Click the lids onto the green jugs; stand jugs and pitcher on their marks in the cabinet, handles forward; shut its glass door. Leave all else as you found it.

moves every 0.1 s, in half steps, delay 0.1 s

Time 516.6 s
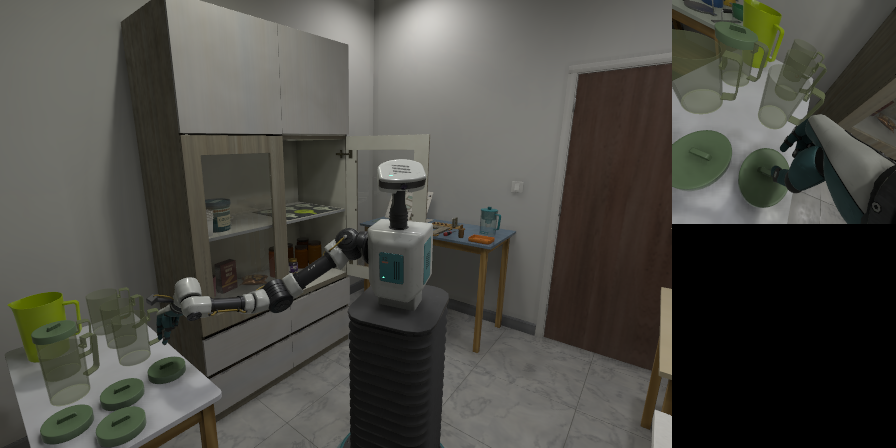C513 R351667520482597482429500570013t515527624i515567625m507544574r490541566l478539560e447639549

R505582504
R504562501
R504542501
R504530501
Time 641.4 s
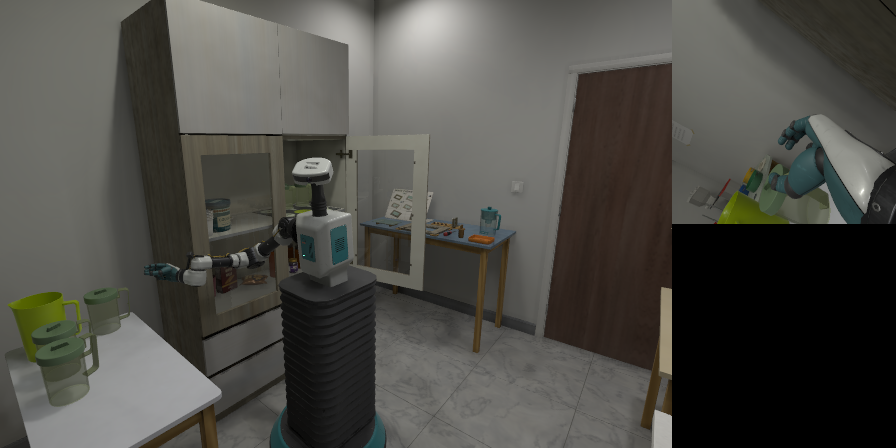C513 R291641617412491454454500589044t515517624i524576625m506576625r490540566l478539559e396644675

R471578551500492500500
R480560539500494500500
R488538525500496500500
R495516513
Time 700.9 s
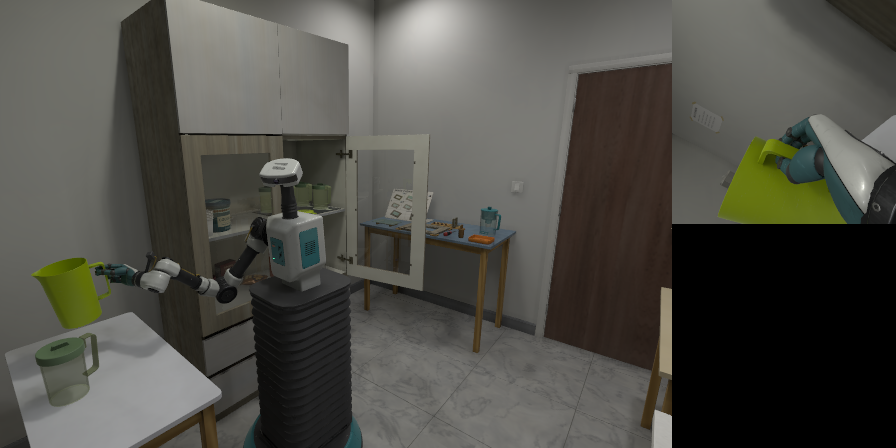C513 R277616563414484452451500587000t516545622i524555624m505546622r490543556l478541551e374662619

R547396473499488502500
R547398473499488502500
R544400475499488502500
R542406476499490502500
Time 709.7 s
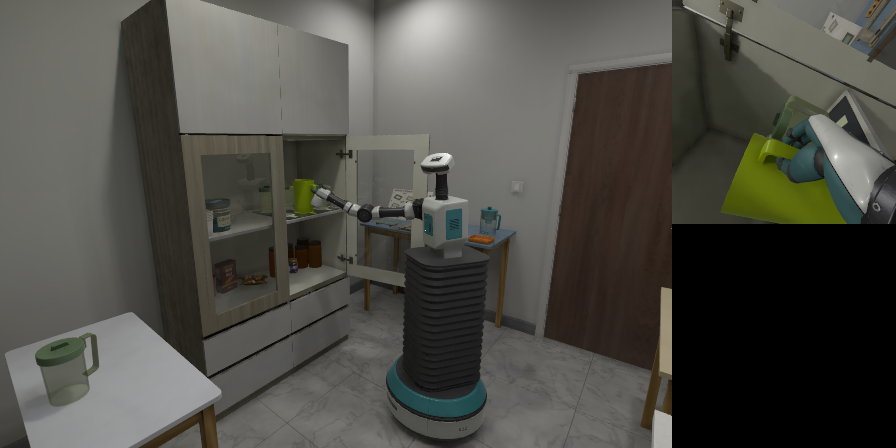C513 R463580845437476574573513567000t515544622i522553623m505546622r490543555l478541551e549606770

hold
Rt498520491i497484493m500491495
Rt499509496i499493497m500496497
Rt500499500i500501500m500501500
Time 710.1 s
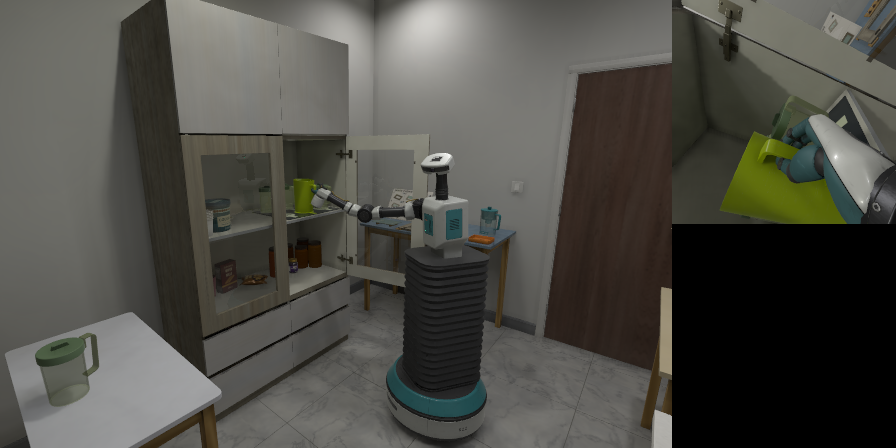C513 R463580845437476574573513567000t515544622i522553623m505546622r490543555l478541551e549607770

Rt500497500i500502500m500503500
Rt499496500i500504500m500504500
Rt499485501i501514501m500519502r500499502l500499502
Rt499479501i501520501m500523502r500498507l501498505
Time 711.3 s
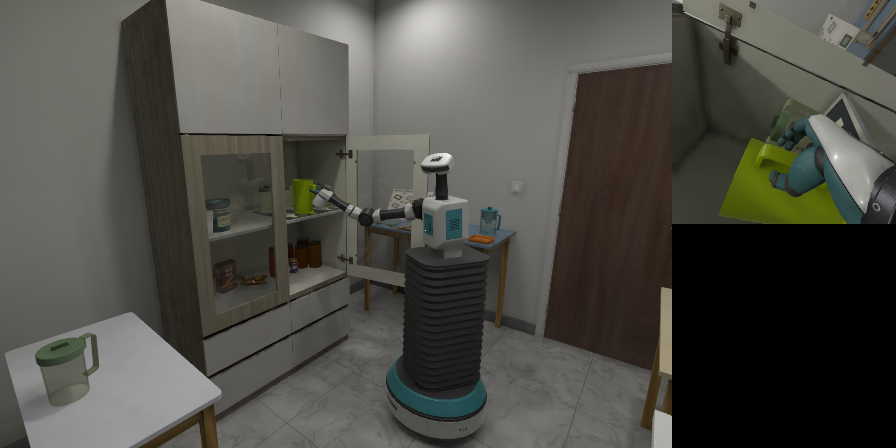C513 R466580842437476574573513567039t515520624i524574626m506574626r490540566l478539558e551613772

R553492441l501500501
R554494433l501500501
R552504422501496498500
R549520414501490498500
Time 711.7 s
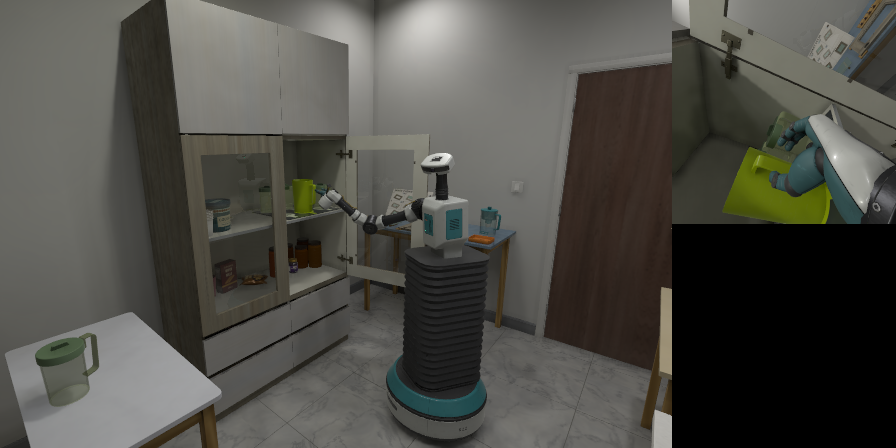C513 R476580829436476573573513567040t515519624i524574626m506574625r490540566l479539559e557626776

R536544413501480496500
R522566423502472494500
R510580431503466493500
R505584433505464493500
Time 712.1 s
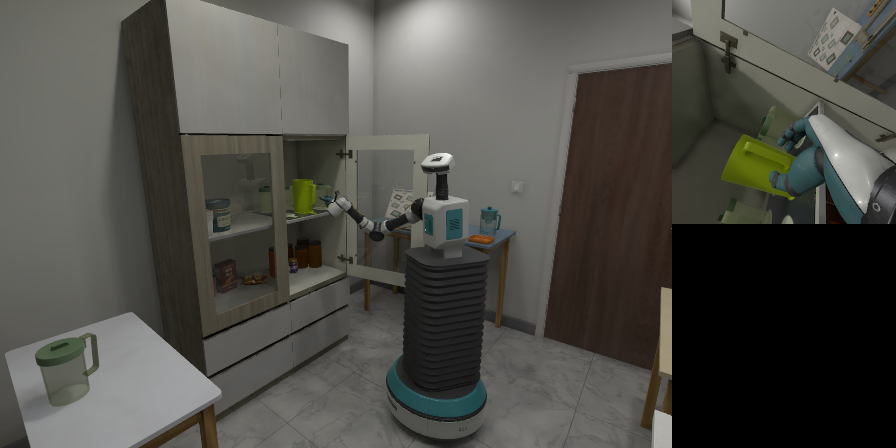C513 R482591812424479562561510578040t515519624i524574626m506574625r490540566l479539560e567639779

R502584434505464493500
R505584433503464493500
R505584433501464492500
R503582432504464491500
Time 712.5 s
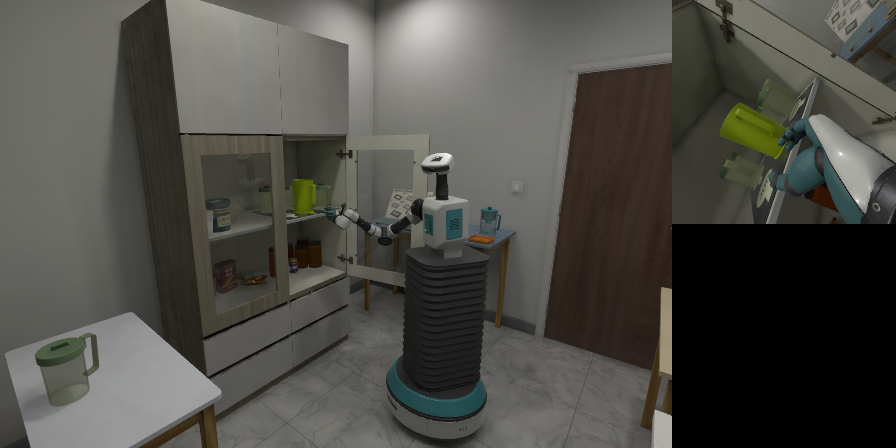C513 R482610797410482540539505592040t515519624i524574626m506574625r490540566l479539560e580648785

R503584432504464491500
R503584432503464493500
R502580436503464493500
R501578438503464493500
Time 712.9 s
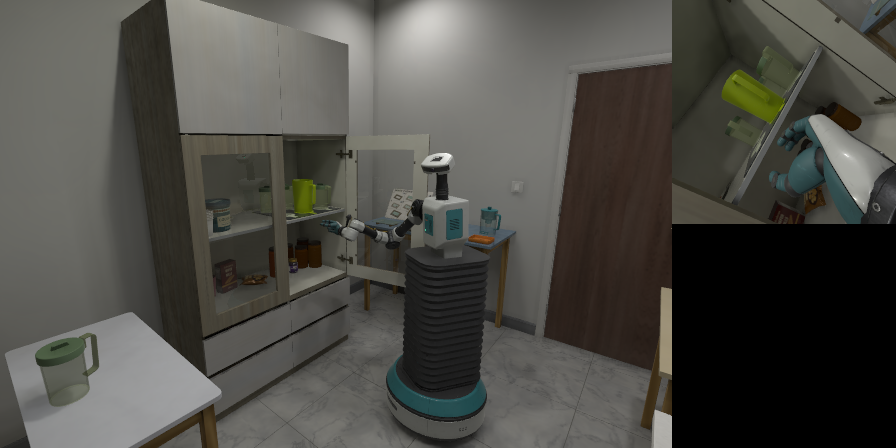C513 R481628783402487515515502599040t515519624i524574626m506574625r490540566l479539560e591654786

R502562451503472493500
R503544465502480494500
R502522479501490498500
hold
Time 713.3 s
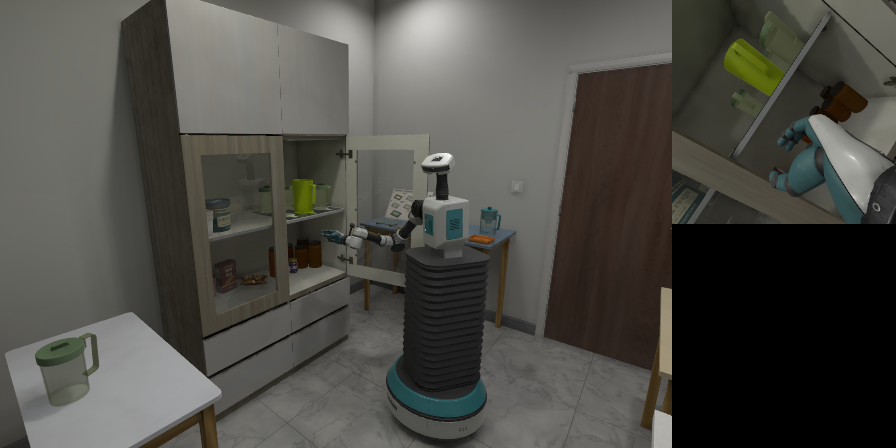C513 R481640773400491497497500600040t515519624i524574626m506574625r490540566l479539560e598659785

R501498496500498500500
R503496499
hold
hold
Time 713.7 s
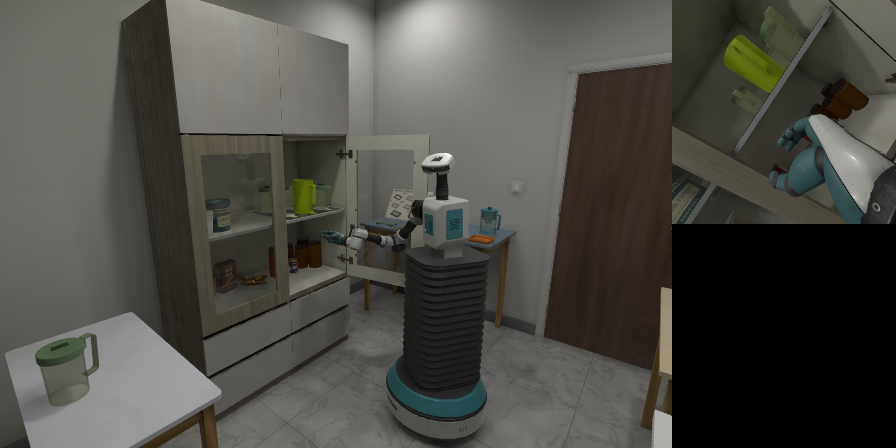C513 R481641772400491496496500600040t515519624i524574626m506574625r490540566l479539560e599659785

B501500501
B504499503
B508498505
B512496508
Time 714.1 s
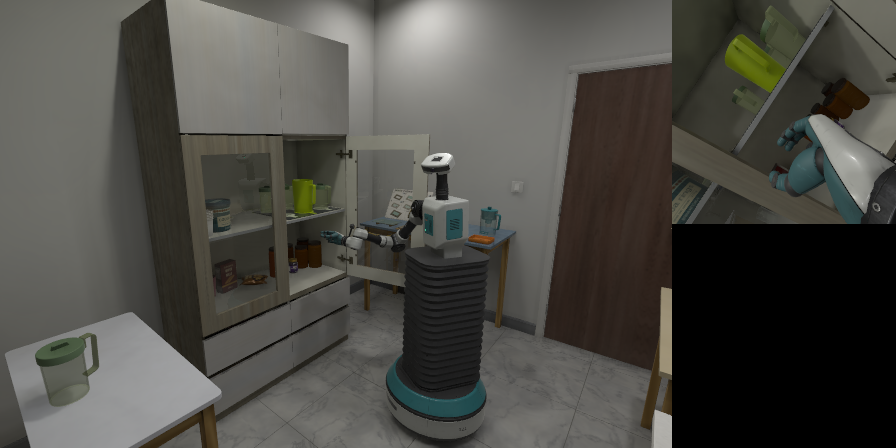C513 R480641771401491495495500600040t515519624i524574626m506574625r490540566l479539560e598659785

B515495510
B519494513
B522494515
B526493518
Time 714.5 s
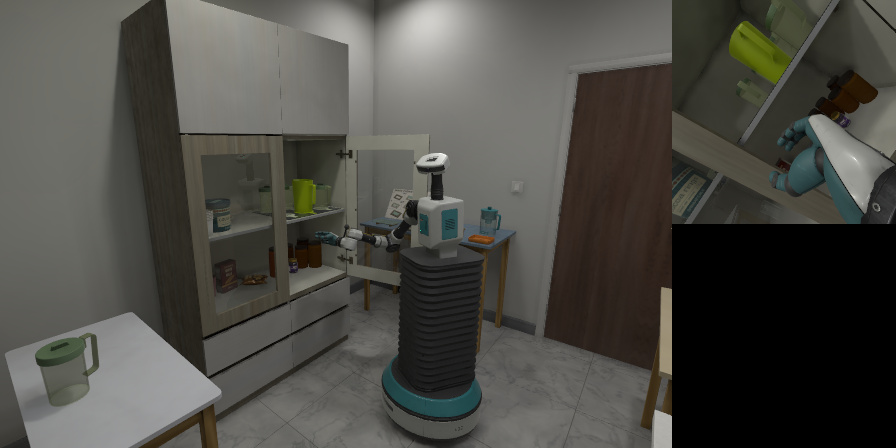C513 R471641767401491492492500600040t515519624i524574626m506574625r490540566l479539560e589659784

B529492520
B532491523
B535490525
B538489527
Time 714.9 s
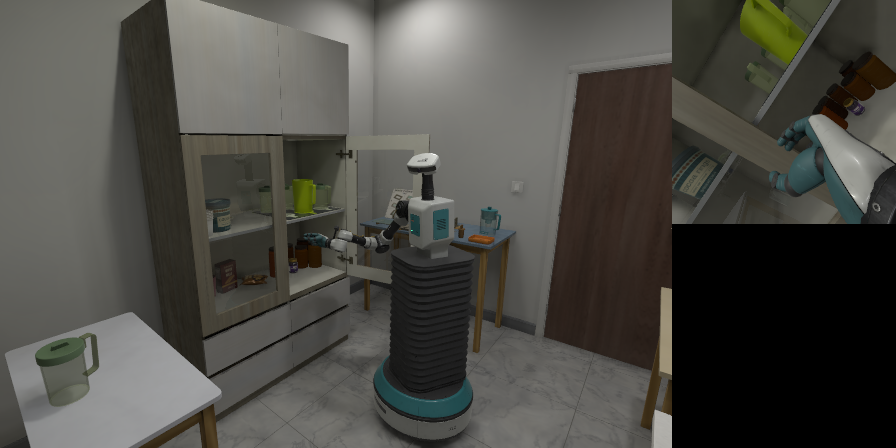C513 R454641756401491486486500599040t515519624i524574626m506574625r490540566l479539560e572659780

B541488528
B544488530
B546487532
B548487534
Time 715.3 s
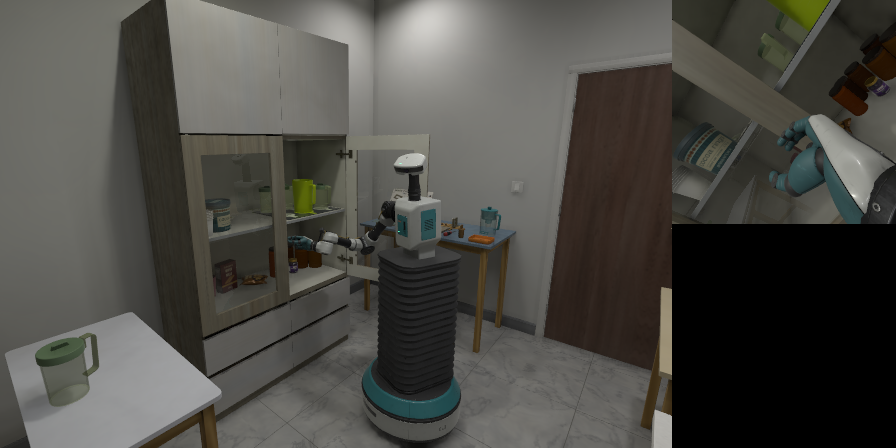C513 R431641740403491478478500597040t515519624i524574626m506574625r490540566l479539560e548659774

B550487535
B552486536
B554485537
B555485539
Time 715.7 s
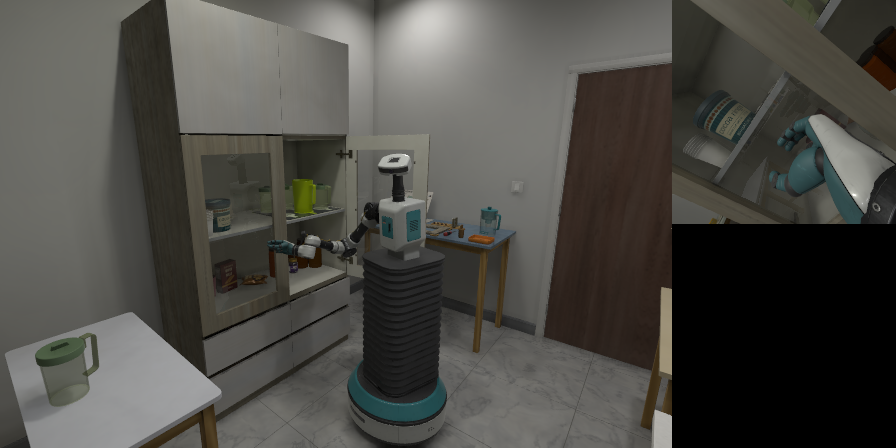C513 R406641717406491468468500595040t515519624i524574626m506574625r490540566l479539560e519659764

B556485539
B556485539
B558484540
B559484541
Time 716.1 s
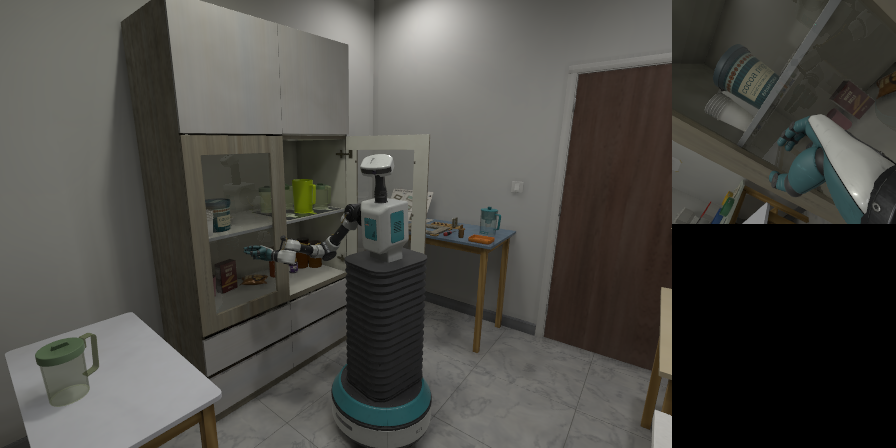C513 R380641689410491457457500590040t515519624i524574626m506574625r490540566l479539560e488659749

B558485541
B558485540
B557485540
B557485539
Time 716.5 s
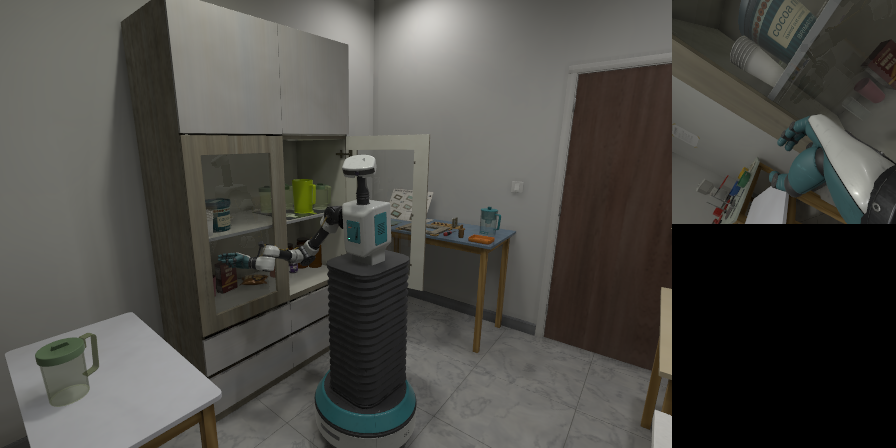C513 R357641657416491447447500585040t515519624i524574626m506574625r490540566l479539560e457659729

B556485539
B556485539
B553485537
B552486536
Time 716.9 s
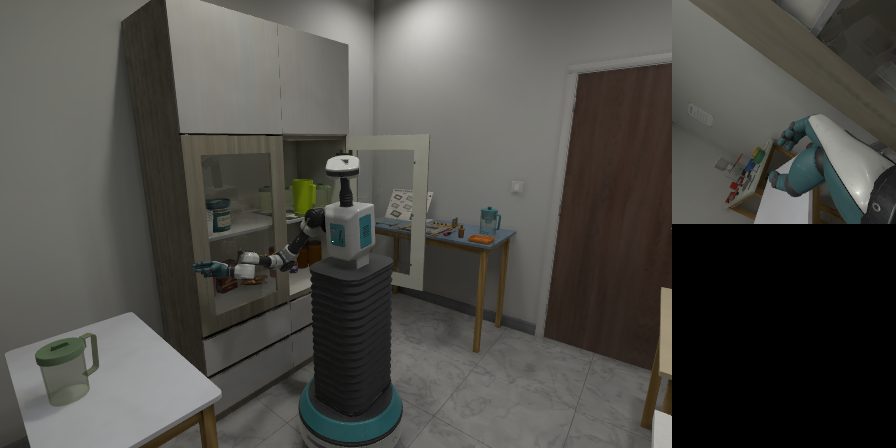C513 R339641624422491438437500578040t515519624i524574626m506574625r490540566l479539560e430659707

B550486535
B549487534
B546487532
B545488531
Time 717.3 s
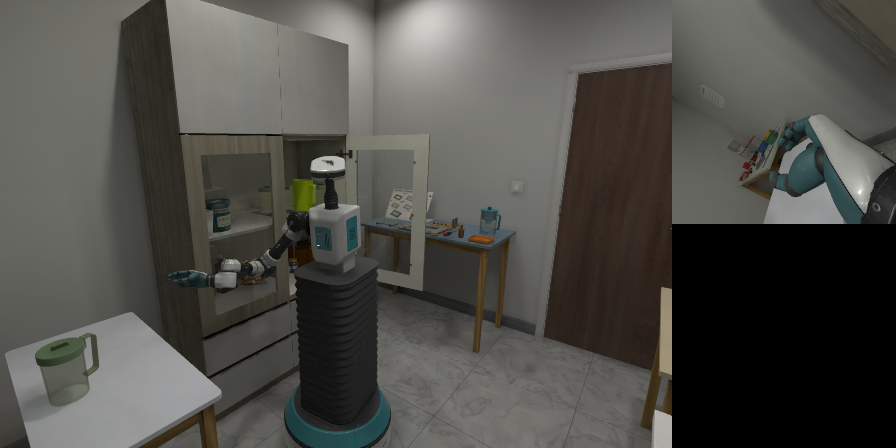C513 R327641593429491430430500571040t515519624i524574626m506574625r490540566l479539560e408659685

B542488529
B539489527
B535490525
B532491523
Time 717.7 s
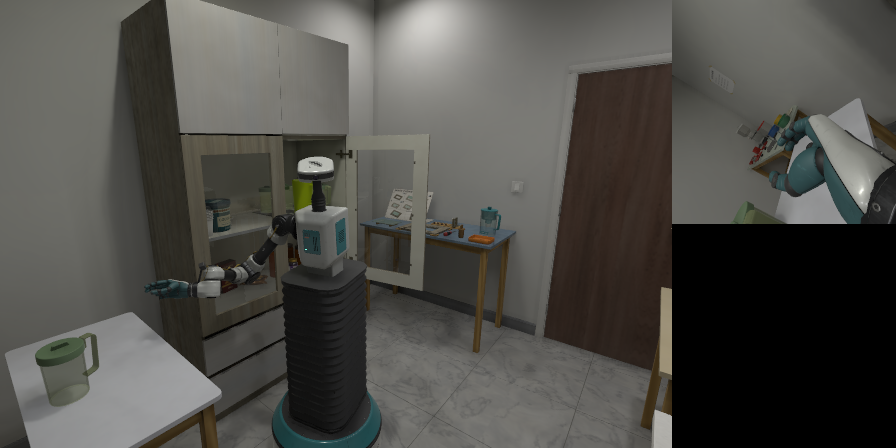C513 R318641567435491424424500565040t515519624i524574626m506574625r490540566l479539560e391659664

B529492520
B526492518
B523493516
B519494514
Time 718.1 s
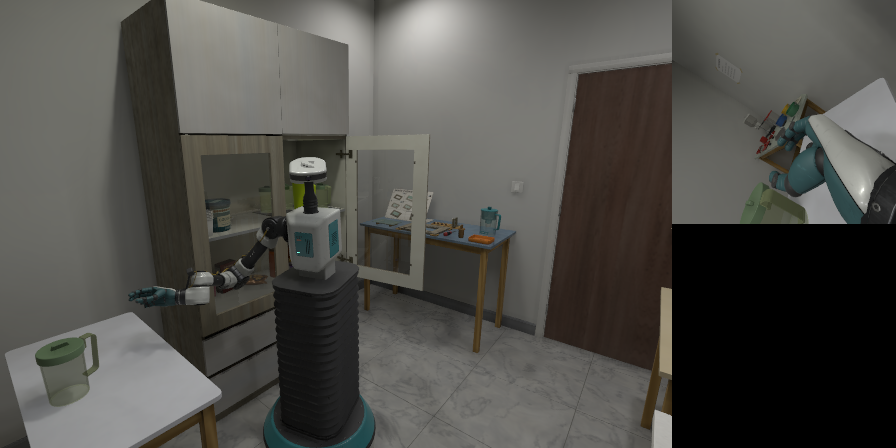C513 R314641548440491421420500561040t515519624i524574626m506574625r490540566l479539560e381659649

B516496511
B512497508
B508498506
B505498503
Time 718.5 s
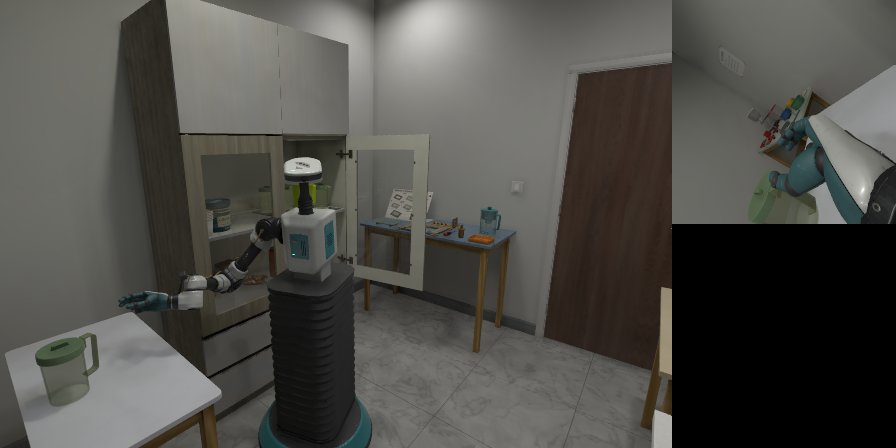C513 R312641539442491419419500558040t515519624i524574626m506574625r490540566l479539560e375659640

hold
hold
hold
hold
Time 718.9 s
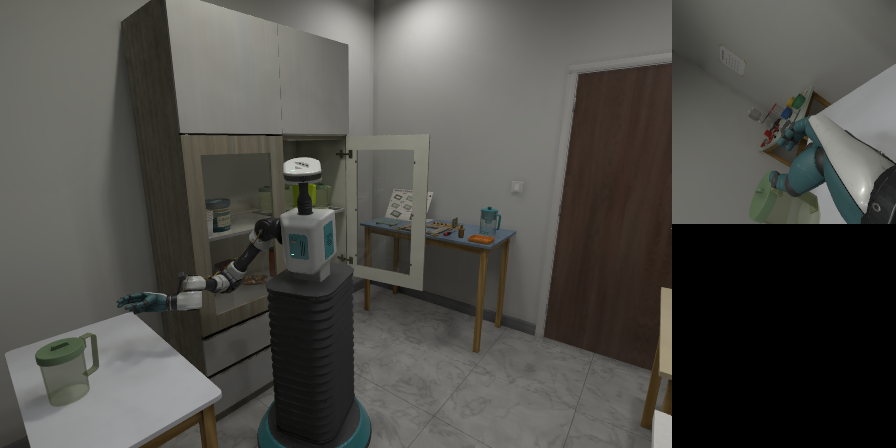C513 R312641538442491419418500558040t515519624i524574626m506574625r490540566l479539560e374659639

hold
hold
R488508502500496500500t500498500i500503500m500502500
R474522505500490500500
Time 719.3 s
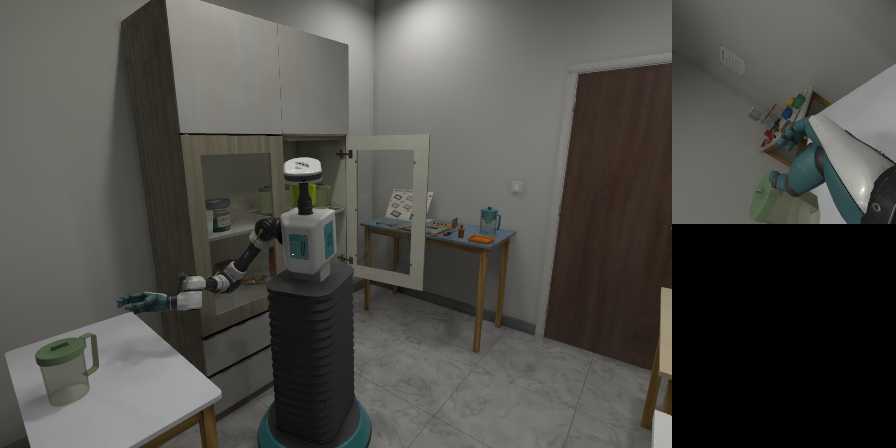C513 R312641538443491419418500558040t515519624i524574626m506574625r490540566l479539560e374659639

R457538507500484500500i500502500
R446546507500482500500
R443550508500482500500
R448546507500482500500
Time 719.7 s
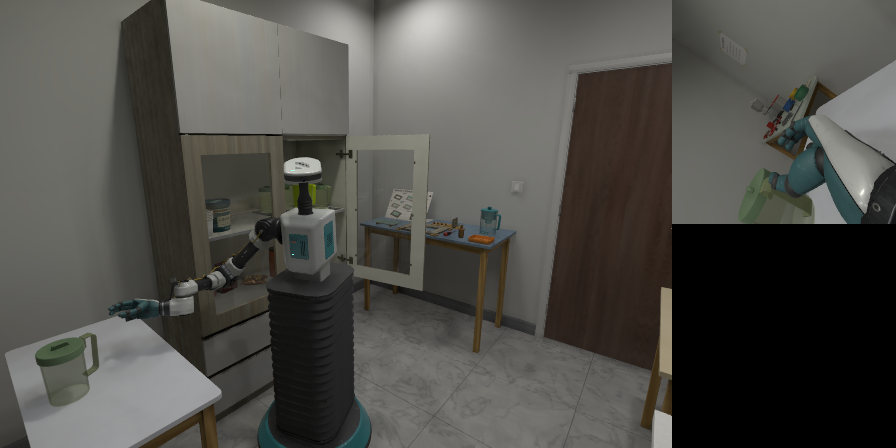C513 R302650538452491413412500548044t515518624i524576626m506576625r490540566l479539560e370655643

R459534505502484501500
R474522505502490501500
R488508502
hold
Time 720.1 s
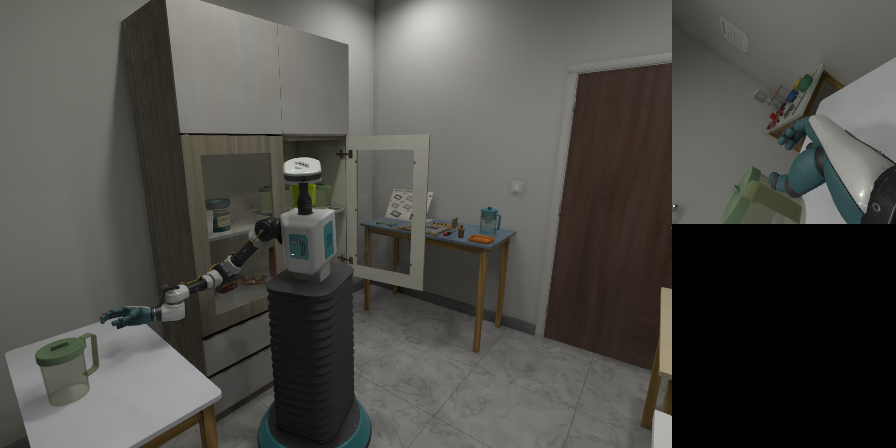C513 R294657539460491409408499540044t515518624i524576626m506576625r490540566l479539560e368652645

hold
R504496501
R503498497
R509500482
R515502463
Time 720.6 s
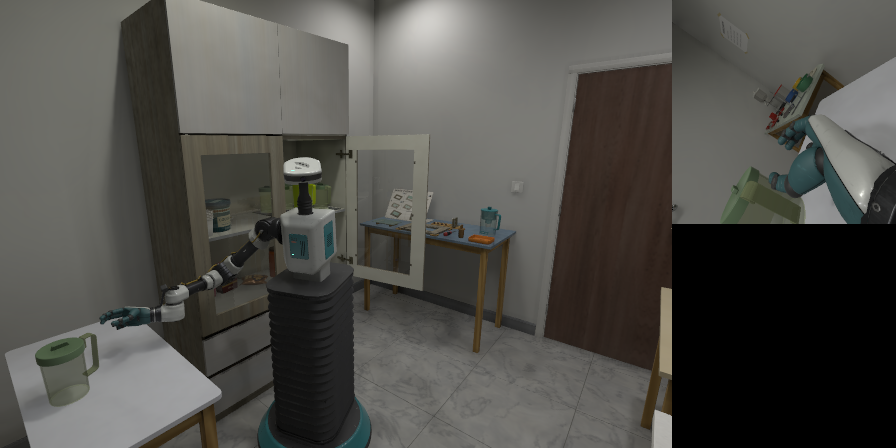C513 R294657539460491409408500540044t515518624i524576626m506576625r490540566l479539560e368652644

R519506441
R517508429
R511506429
R500502440
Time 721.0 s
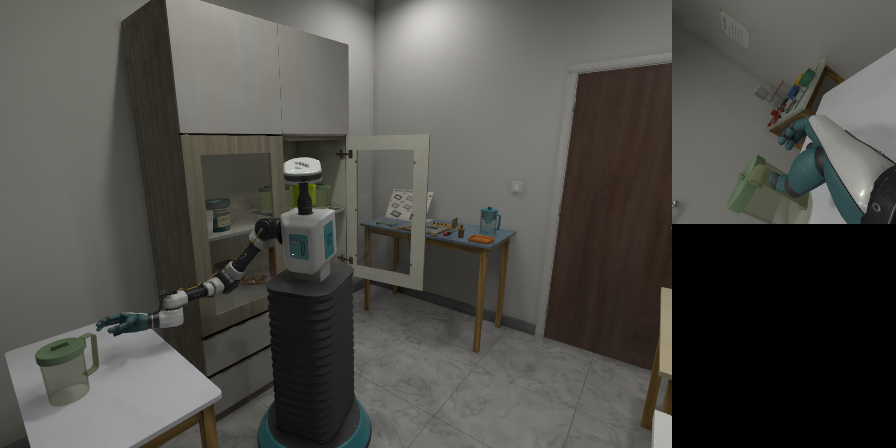C513 R297659528460491409408500540044t515518624i524576626m506576625r490540566l479539560e373659633

R489500446
R485498451
R485498457
R489498468
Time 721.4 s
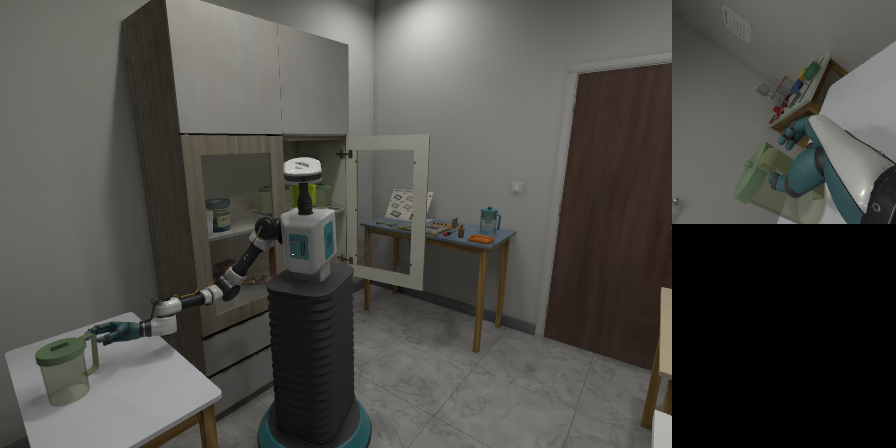C513 R295660516460491409408499540044t515518624i524576626m506576625r490540566l479539560e376660619

R495496481
hold
hold
Rt500506500i500494500m500495500
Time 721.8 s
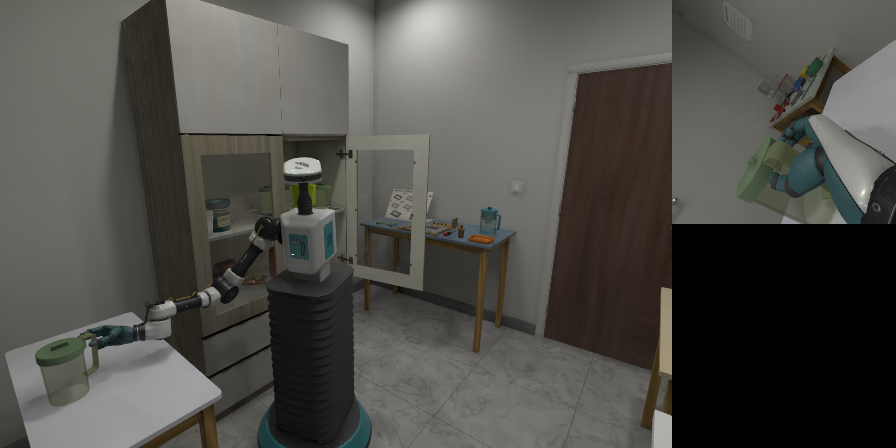C513 R293660511460491409408500540044t515518624i524576626m506576625r490540566l479539560e377659612

hold
Ri500494500m500495500
Rt500504500i500494500m500495500
Rt500504500i500494500m500495500
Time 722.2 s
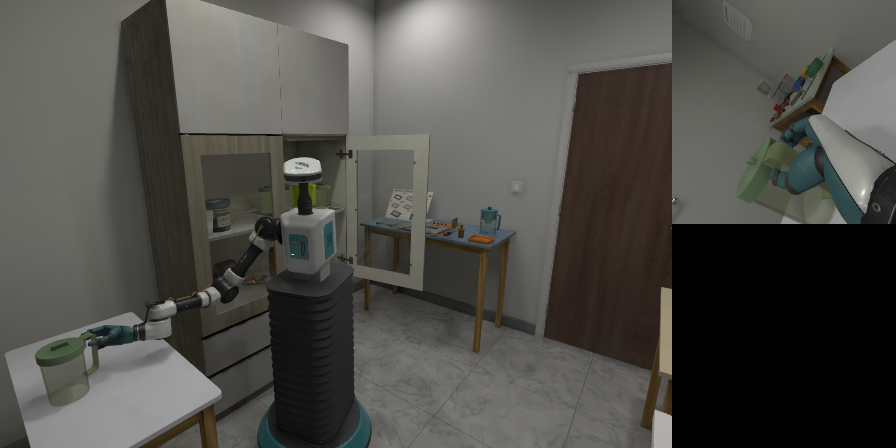C513 R293660511460491409408500540032t515523624i524570626m506571625r490540566l479539560e377659612

Rt500504500i500494500m500495500
Rt500504500i500494500m500495500
Rt500504500i500494500m500495500
Rt500505500i500494500m500495500
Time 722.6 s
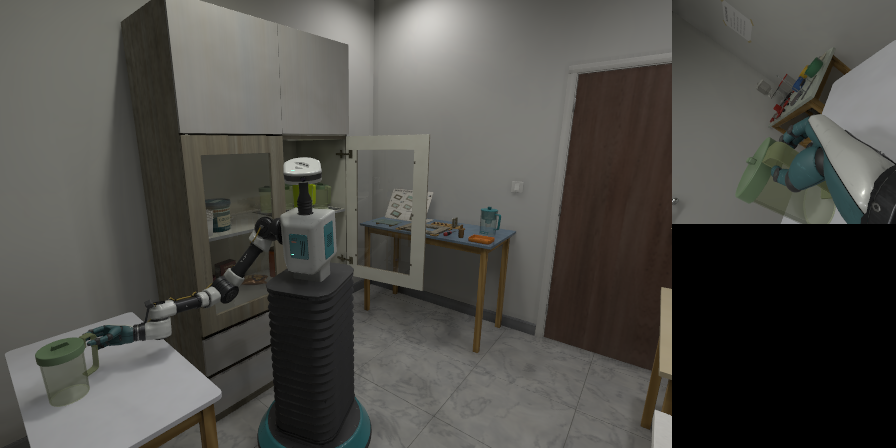C513 R293660511460491409408500540020t515528624i524562626m506564626r490540566l479539560e377659612

Rt500505500i500494500m500494500
Rt500505500i500494500m500494500
Rt500500499i500493500m500499500
Rt500505499i499497499m500497498
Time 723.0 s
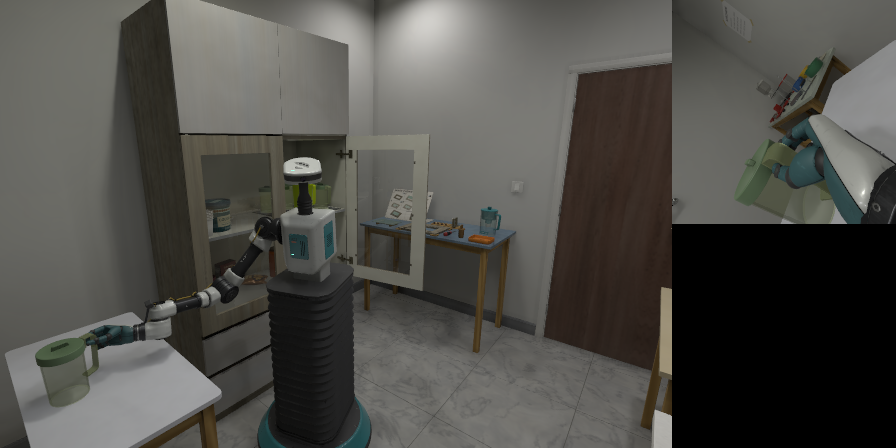C513 R293660511460491409408500540012t515531625i524556626m506560627r490540566l479539560e377659612

Rt501512496i498494497m500495497r500500498l500500498
Rt502520494i497491495m499492496r500500497
R502496501500498500500t503521493l501500497
Rt502520494i499494497r500500497
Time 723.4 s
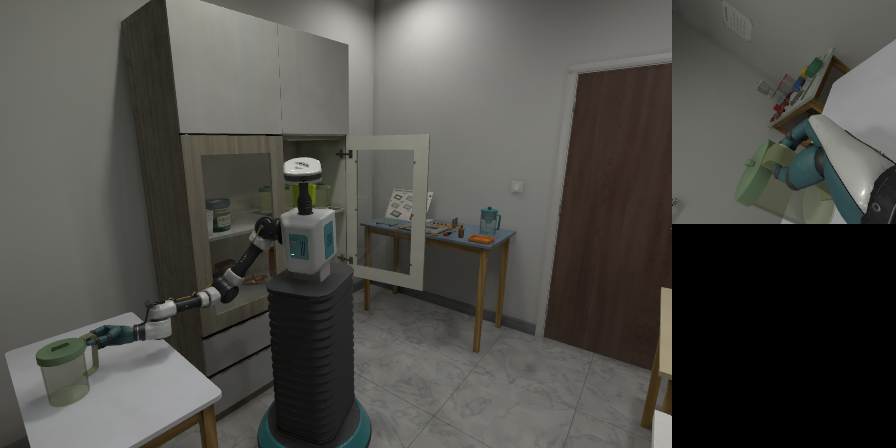C513 R293660511460491409408500540010t515530625i523552625m506559625r490540564l479539558e377659612

R503496503500500500500r500500497l501501498
Rr500500497l500500498
hold
Rr500500497l500500498
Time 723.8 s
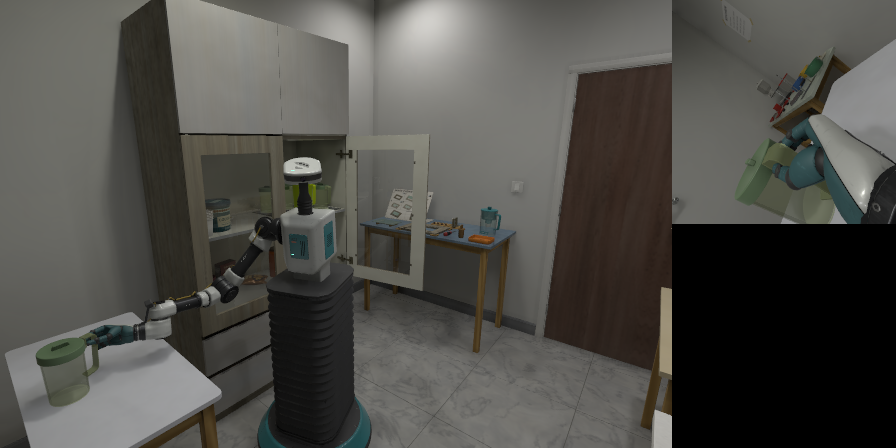C513 R293660511460491409408500540009t514531624i523551624m506560626r490540561l479540555e377659613

R502494501
R502476501r500501497l500501498
R503454503
R509426516
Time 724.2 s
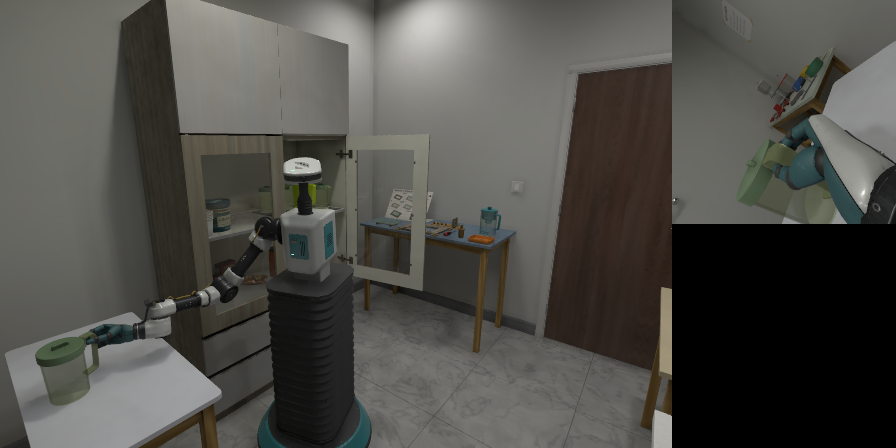C513 R293658511460492409408500540009t513531624i523551624m506560626r490541558l479540553e376659613

R517412533500502500500r499501499l500501499
R532406545500512500500
R542410547499522502500
R546408546497532501500r500501499l500501499
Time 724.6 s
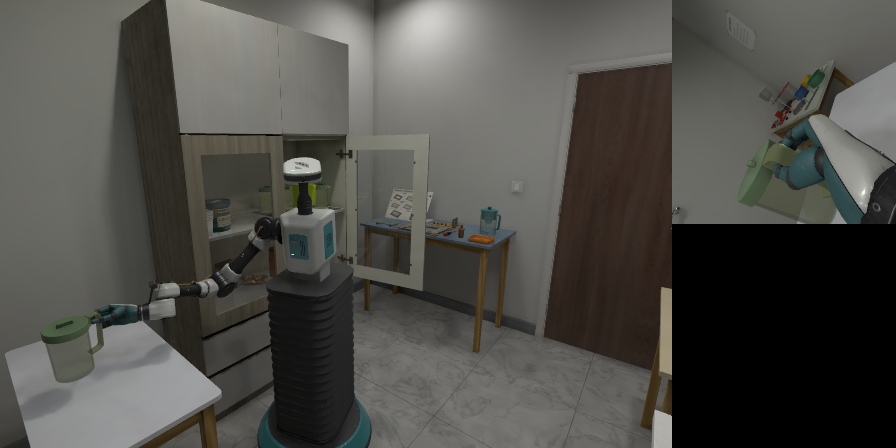C513 R297642518455492411411500545009t513531624i523551624m506560626r490542557l478541552e371656622

R547406544497536501500
R547408544497536501500
R547408544499536502500
R547408544499538502500
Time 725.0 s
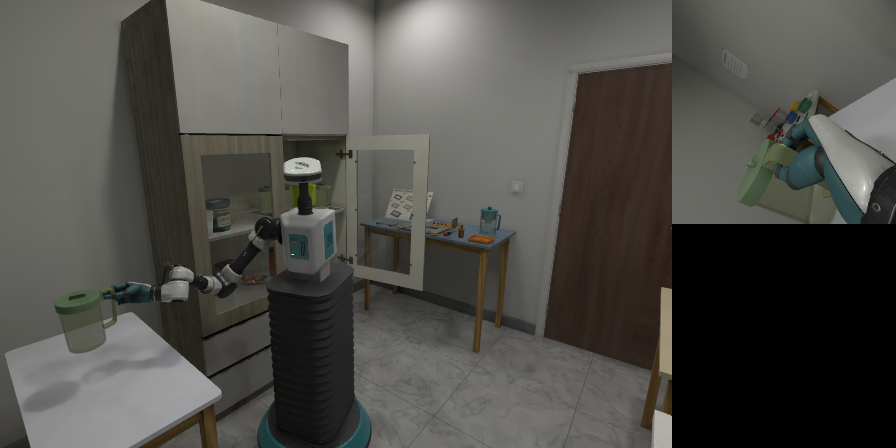C513 R306624528436492424424500565009t513531624i523551624m506560626r490542556l478542551e372657621

R547406544497538501500
R545408544497538501500
R547406544497538501500
R547408544497538501500
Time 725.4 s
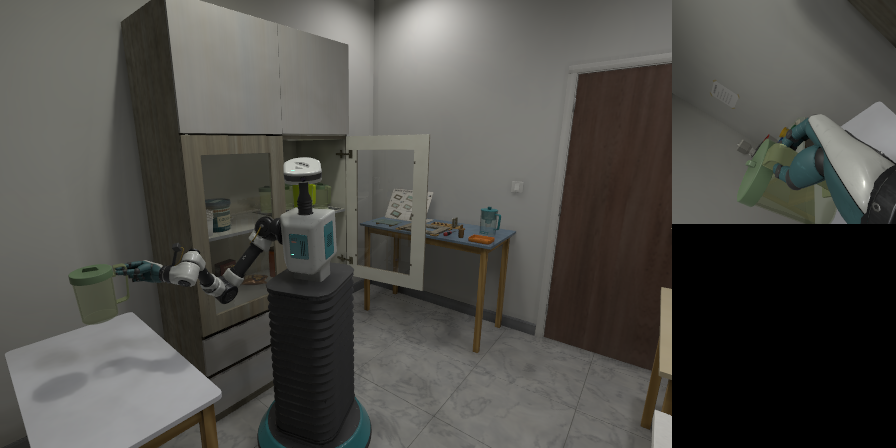C513 R314606538418492443443500582009t513532624i523551624m506560626r490542556l478542551e377658610

R545408544499538502500
R543412543499536502500
R540418540499532502500
R531438530499526502500
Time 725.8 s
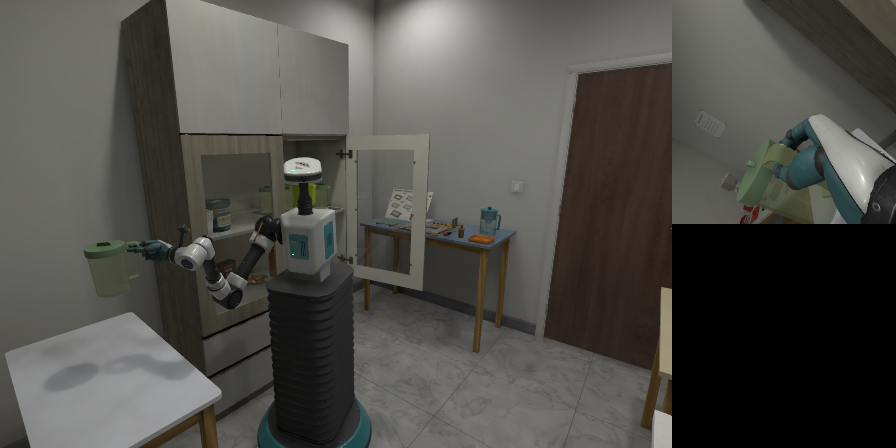C513 R322589547407492465465500594009t513532624i523551624m506560626r490542556l478542551e387657592

R522456520499518502500
R511476511
hold
R504496501499502502500
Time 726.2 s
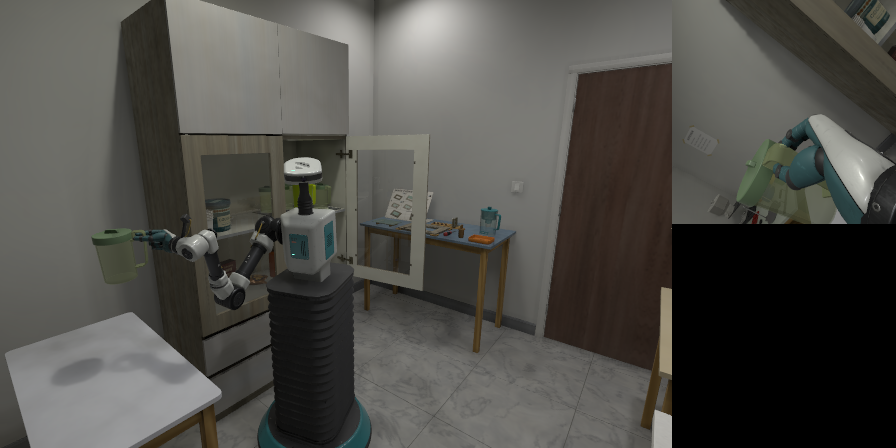C513 R325582551404492475475499597009t513532624i523551624m506560626r490542556l478542551e392653582

hold
hold
hold
hold
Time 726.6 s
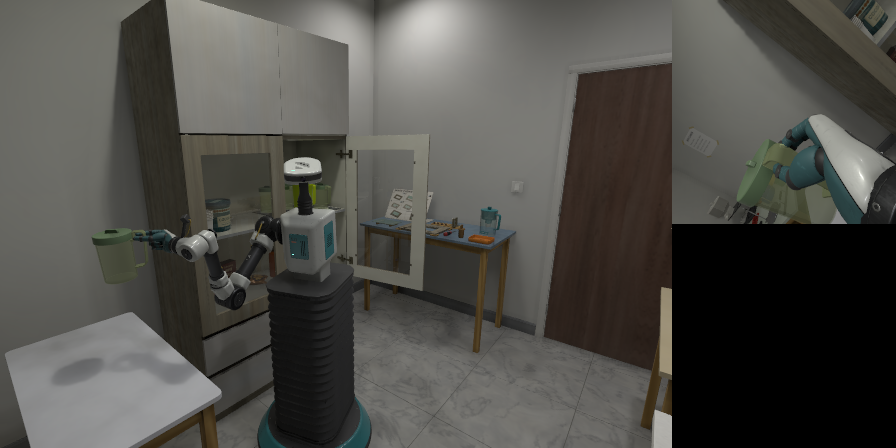C513 R326582551403492475475500597009t513531624i523551624m506560626r490542556l478542551e393653582

R503496503499500502500 B499501499
B495503497
B489507493
B483512488
B478516484
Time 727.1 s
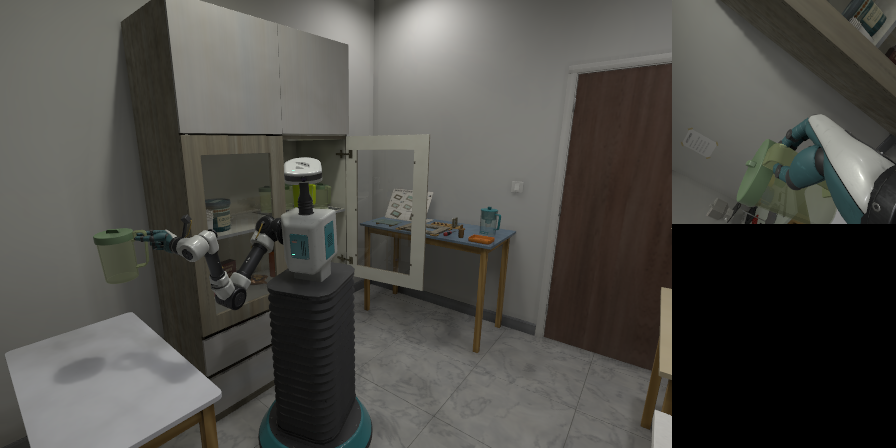C513 R326582553403492476476499597009t513531624i523551624m506560626r490542556l478542551e394653584

B473519481
R504496500 B468523478
B463526474
B458529470
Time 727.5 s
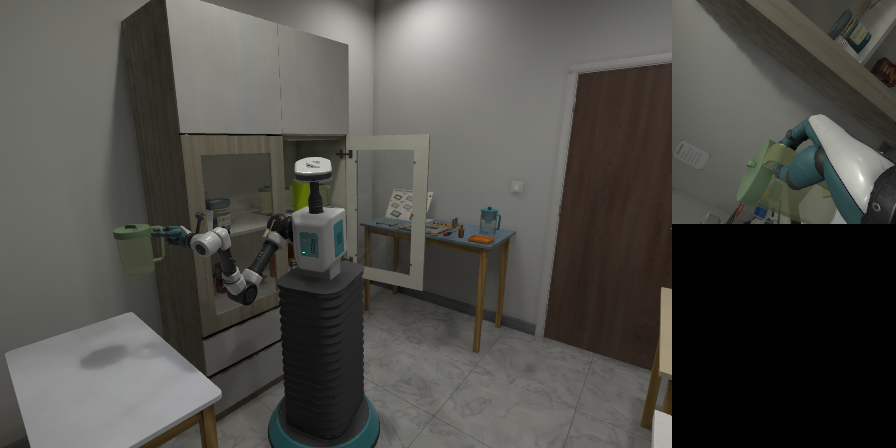C513 R335582568402492482482500598009t513531624i523551624m506560626r490542556l478542551e404654595

B455532468
B451536465
B449537464
B446539461
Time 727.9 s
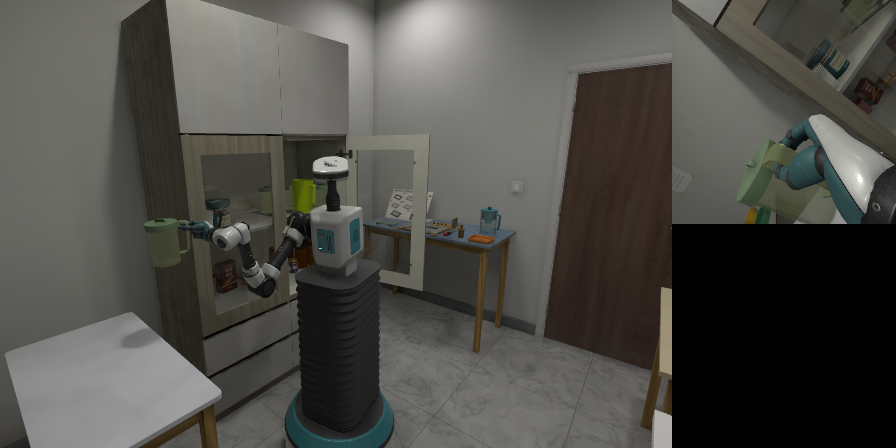C513 R350582593401491491491500600009t513532624i523551624m506560626r490542556l478542551e422654613

B444541460
B442543459
B442543459
B441544457
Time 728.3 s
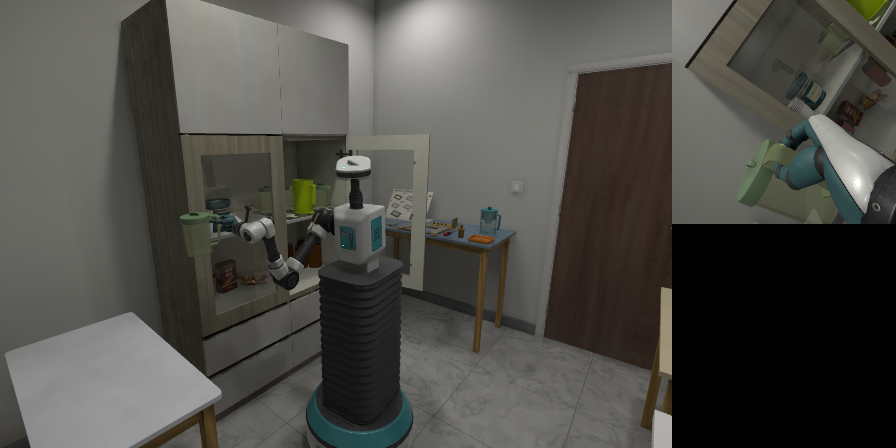C513 R373582622400491502502500600009t513532624i523551624m506560626r490542556l478542551e446654633

B442543458
B443542459
B443542459
B444541460
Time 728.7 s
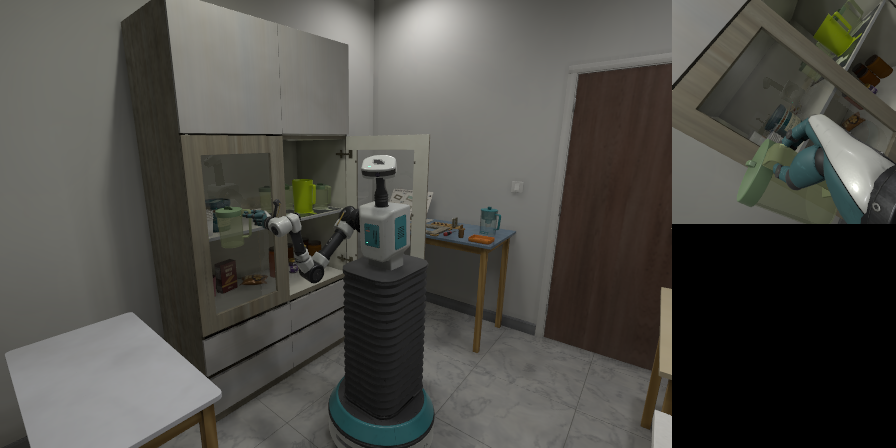C513 R401582649401491514514500599009t513531624i523551624m506560626r490542556l478542551e475653651

B447538463
B450536465
B453534466
B457532468
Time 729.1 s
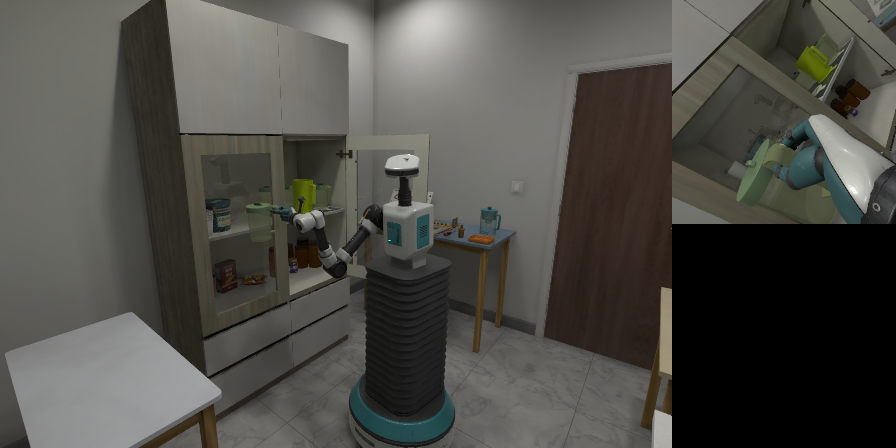C513 R429581670404491525525500597009t513532624i523551624m506560626r490542556l478542551e502653665

B461528472
B465525476
B469521479
B475517482
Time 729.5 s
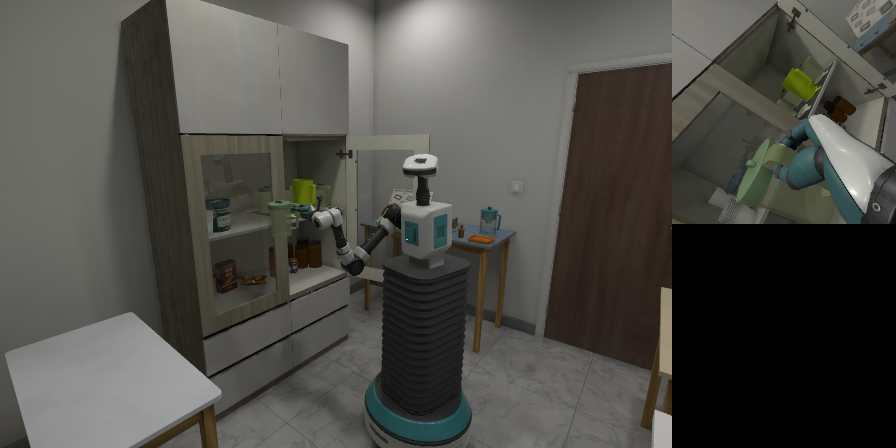C513 R451582684406491533533500594009t513532624i523551624m506560626r490542556l478542551e524653673

B481514486
B486510490
B492506494
B497502496
